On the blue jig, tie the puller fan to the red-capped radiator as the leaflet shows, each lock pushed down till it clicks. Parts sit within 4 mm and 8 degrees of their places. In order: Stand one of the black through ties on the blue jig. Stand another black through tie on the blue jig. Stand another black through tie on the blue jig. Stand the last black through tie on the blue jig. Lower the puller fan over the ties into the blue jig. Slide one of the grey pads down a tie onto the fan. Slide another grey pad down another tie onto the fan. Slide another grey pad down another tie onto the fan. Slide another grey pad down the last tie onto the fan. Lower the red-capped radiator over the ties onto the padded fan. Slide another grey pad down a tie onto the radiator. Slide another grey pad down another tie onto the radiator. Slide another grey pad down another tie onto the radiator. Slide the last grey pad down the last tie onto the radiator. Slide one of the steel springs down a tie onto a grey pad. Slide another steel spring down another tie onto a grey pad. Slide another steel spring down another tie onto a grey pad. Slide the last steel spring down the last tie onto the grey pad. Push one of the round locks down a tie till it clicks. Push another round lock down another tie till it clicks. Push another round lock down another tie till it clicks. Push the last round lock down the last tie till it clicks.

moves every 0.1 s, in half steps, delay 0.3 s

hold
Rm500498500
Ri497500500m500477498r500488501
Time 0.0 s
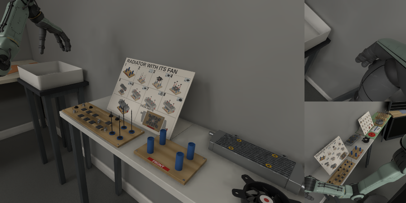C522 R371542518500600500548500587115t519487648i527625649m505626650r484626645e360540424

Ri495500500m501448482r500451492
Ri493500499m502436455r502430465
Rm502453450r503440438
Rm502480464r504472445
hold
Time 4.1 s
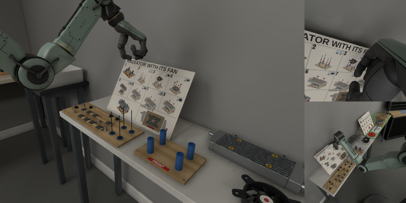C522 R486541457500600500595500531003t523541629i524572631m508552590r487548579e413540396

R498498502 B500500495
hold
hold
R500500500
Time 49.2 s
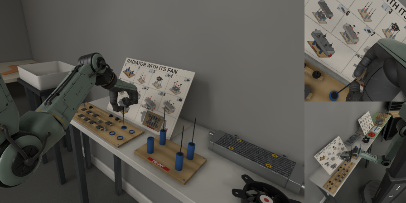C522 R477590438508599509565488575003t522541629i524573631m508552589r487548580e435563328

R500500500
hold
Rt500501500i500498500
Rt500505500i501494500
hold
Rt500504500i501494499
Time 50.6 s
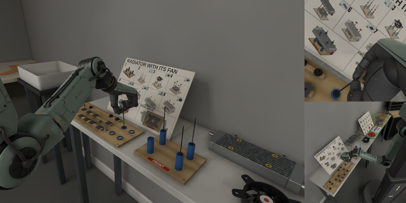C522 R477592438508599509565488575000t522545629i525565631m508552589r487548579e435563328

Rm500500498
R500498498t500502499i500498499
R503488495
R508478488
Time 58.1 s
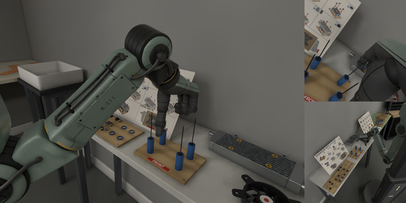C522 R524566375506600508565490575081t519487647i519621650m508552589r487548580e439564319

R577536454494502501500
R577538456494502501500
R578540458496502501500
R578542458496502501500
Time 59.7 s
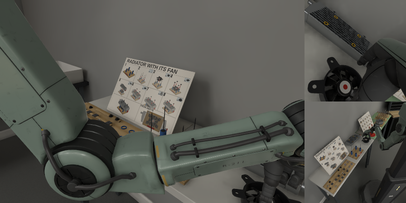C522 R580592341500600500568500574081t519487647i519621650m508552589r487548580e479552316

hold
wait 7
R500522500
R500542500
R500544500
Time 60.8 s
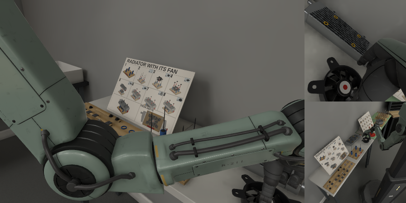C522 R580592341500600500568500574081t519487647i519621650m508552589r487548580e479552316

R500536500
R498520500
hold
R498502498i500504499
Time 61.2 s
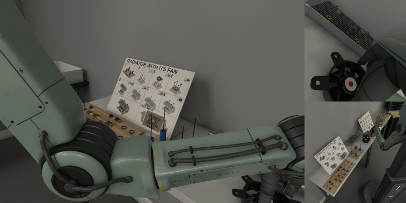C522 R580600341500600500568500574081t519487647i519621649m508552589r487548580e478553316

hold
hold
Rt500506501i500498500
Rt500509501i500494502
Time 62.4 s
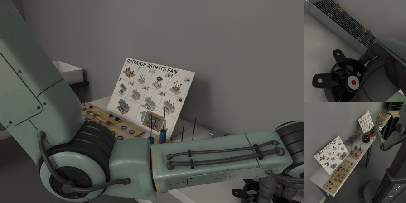C522 R580602341500600500568500574074t519493649i519619650m508552586r487548577e477553316

Rm500500496r500501497
R500496502t501543501i501459501r500501497
R498484502t501542501i501460501m500500496r500501497
R495466505
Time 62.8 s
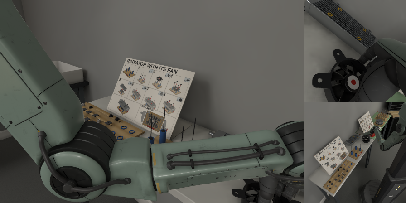C522 R580602341500600500568500574073t520493649i520618650m508552582r487548573e478553316

R481448518m500501497r499501498
R465434533
R453426543
R446424550t501541502i502461502m500501499r500502499
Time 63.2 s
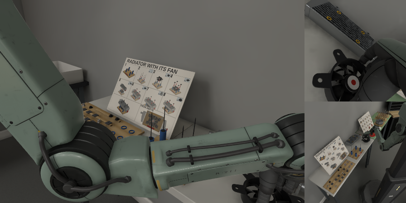C522 R579597342500600500568500574074t520493649i519618650m508552578r487550569e477553316

R444424553
R444424553500498502500
R444422553
R444422553500498502500
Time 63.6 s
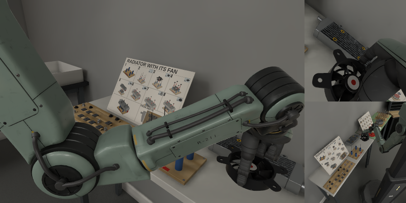C522 R568581352501600500568500574074t520493649i519618650m508554576r486551568e472556319

R443424555
R443428557500498502500
R438436560
R432448563500498502500
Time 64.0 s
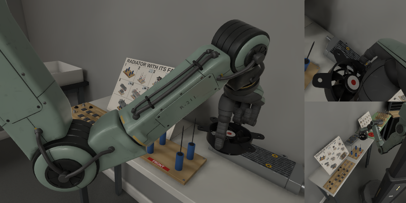C522 R555565364501600500567500574075t520492649i519618650m508554576r486552567e469557323

R429470568
R426494572500498502500
R424512573
R428528566
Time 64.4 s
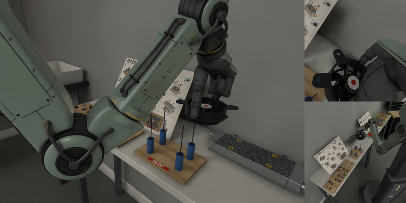C522 R541552377501600500566500575075t520493649i519618650m508554576r486552567e469556329

R451550543t500542501
R476566523
R493558507
R500540500
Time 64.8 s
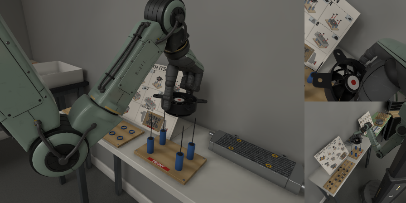C522 R525557392500600499566500575075t520493649i519618650m508554576r486552567e459559333

R502518498
hold
hold
R498508498500498498500
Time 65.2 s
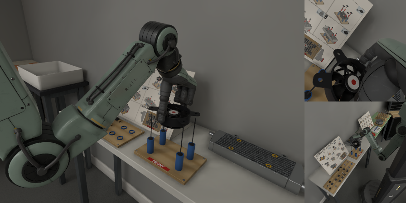C522 R523569394499600499566501575074t520493649i519619650m508554576r486552567e450562329

R498518498498496498500
R500522500t500540502i502462502
R500522502
R500536500
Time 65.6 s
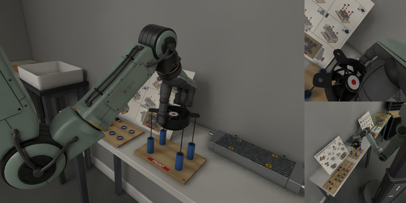C522 R523570394500600499565500576074t520493649i519619650m508554576r486552567e449562328

R500552498t501542502i502461502
R500560498
R500562500t501543501i502460501
R498560500
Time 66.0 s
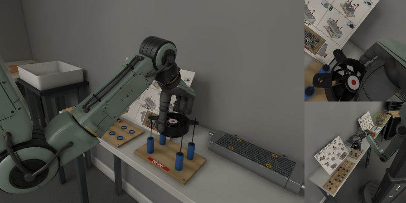C522 R523578394500600498564501577075t519493649i519619650m508554576r486552567e447563327

R498554500
R500540498
R500524498
R500510500t501541501i503461502
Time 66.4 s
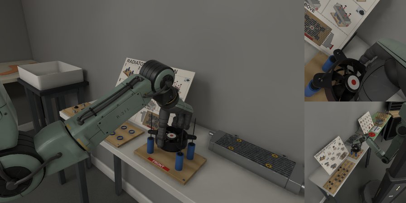C522 R523592394500600498564501577074t519493649i519619650m508554576r486552567e441563323

hold
Rt500540501i502462502
hold
R500502498t501529502i501471503
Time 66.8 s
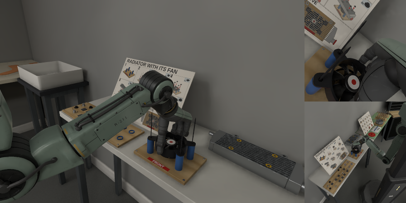C522 R523597394500600499564501577074t519494649i520619650m508554576r486552567e439564322

Rt500510502i500490502
Rt500500501i501500500
Rt500499500i500501500
R498500500i500501500
Rt500501500
Rt500499500i500501500
Rt501497499i501504499m500499504r500498503
Rt501496499m500498508r500497507
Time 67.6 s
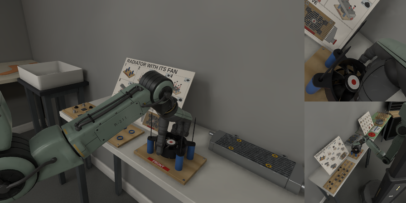C522 R523597394500600499564501576079t519490648i520622649m508554576r486552567e439564322

Ri500502499m500498509r500497508
Rt500499500i499500500m500499508r500498508
Rm500500506
Rm500501504r500500503
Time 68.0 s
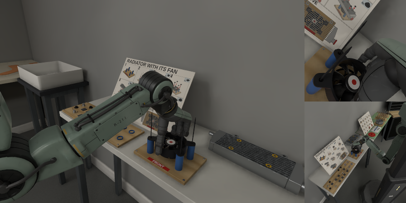C522 R523597394500600499564501577083t520487647i521626648m508552581r486550572e439564322

Rr500500502
Ri500499500
Rm500500501
hold
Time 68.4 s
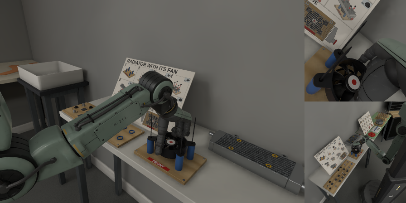C522 R523597394500600499564501577083t519487647i520626648m508552589r486548579e439564322

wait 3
R500498500
R500486500
R500472500
R500478500
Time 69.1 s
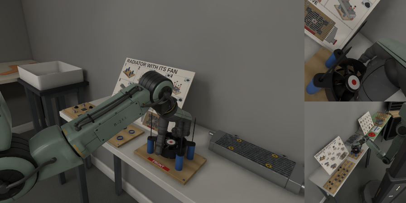C522 R523597394500600499564501577083t520487647i520625648m508552590r486548580e439564322

hold
hold
hold
hold
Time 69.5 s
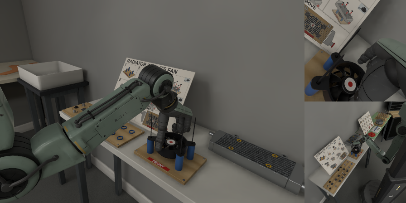C522 R523593394501600499564501576083t520487647i520625648m508552590r486548580e440564322

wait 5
R500478500i500496501
R500452500t500504501i500489502
R502432500t500507501i500487502
R498424500t500510501i500487501
R484430501t500510500i500489500
R467446500500500502500t500511500i500489497
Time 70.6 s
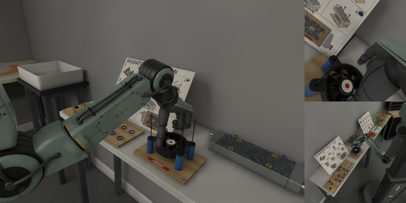C522 R523588394501600499564500576079t520488648i520620649m508552590r486548580e442563323

R443470498503502504500t500511500i500489492
R422490498505502505500t500510499i501490486
R416502499505502505500t500510495i502491484
R417504503505502505500t500511487i502491488
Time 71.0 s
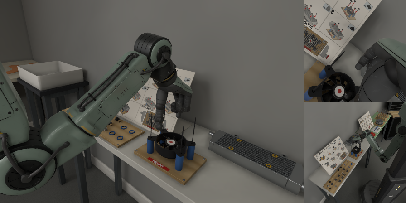C522 R520573394501600499564500576058t520501649i520603649m508552590r486548580e445563326

R419508511505502505500t502511482i502491495
R420512520507502507500t502509485i501491499
R426516530507504507500t502508492i501495500
R429520537507504507500t500509498i500496500
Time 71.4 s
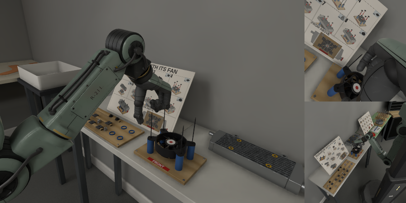C522 R502572394498600503566499575037t520515644i522589632m508552590r486548580e434564319

R434524542510504508500t499501501i500498499
R439528547510504508500t500505500i502491497m500500497r500501498
R442528551510504508500t500496499i500499500m501500500r501500500
R442528551510502508500t501500499i500502501m500500501
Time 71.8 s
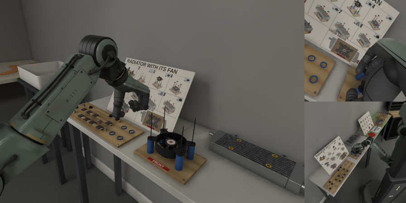C522 R485575400494599508568498573021t522527629i523581631m508552590r486548580e428564311

R442530551510502508500t500503499r500500501
R444528551509504506500t500504500
R442528553509504506500i500499499
R442528553510504508500t501508497i501491496m500500497r500500498
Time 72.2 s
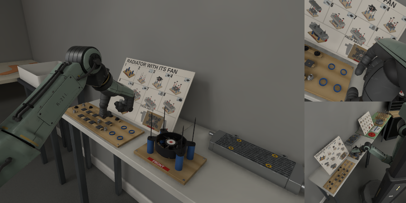C522 R471582412489598515570497571019t522527629i523578630m508552589r487548579e428564308

R442528551510504508500t500502500i499500500m500500499r500499500
R444528551511504506500i499502501r500500501
R444528553509504506500i499505502m500500502r500500501
R444528553509504506500m500500501
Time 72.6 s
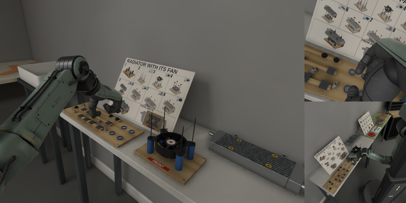C522 R458588423484596521573497568014t522532628i524578629m508552589r486549579e430564308

R442528553509504506500
R442528551507502507500
R442528551507502507500
R444528551507504505500
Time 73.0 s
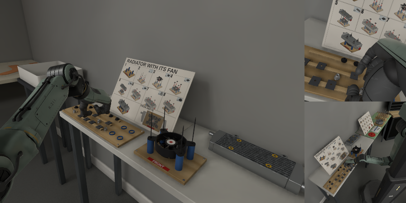C522 R445594435481594528575496566014t522533629i523580630m508552590r487548580e431564313

R444528551507502505500
R446526548505502505500
R456520540
R470514528502500502500
